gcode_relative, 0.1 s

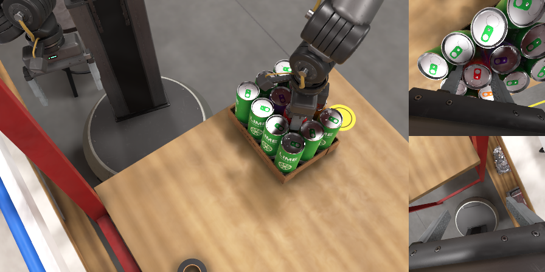R 271 -130 983, 32 0 -95, 0 -100 0, 110. L 464 323 935, 0 0 -100, -86 51 0, 52. Camera 834 7 1754, -42 12 -90, 33 94 -3

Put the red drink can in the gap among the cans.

T2 G91 G1 X0.0 Y0.0 Z-2.8 A0.0 B0.0 C0.0 S46.5
